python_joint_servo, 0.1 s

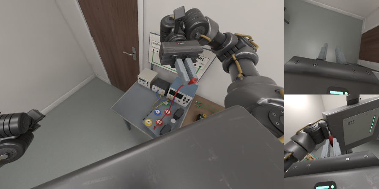R joints 81 48 -61 126 -31 91 81, 238 -198 1443, -96 24 -14, 25 97 0, 10. L joints 38 62 -66 138 60 -115 42, 452 427 1149, 47 38 -79, 62 -79 -1, 26. Torso joints 935. Base. Camera 118 -25 1620, 54 -20 -82, -34 -94 0
right.servo_j([1.420, 0.843, -1.061, 2.202, -0.541, 1.588, 1.416])
right.gripper.move(0.010)
left.servo_j([0.666, 1.084, -1.151, 2.406, 1.039, -2.009, 0.736])
left.gripper.move(0.026)
torso.move(0.935)
base.move(0.000, 0.000, 0.000)

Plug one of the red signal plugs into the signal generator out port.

right.gripper.move(0.000)
base.move(0.000, 0.000, 0.001)
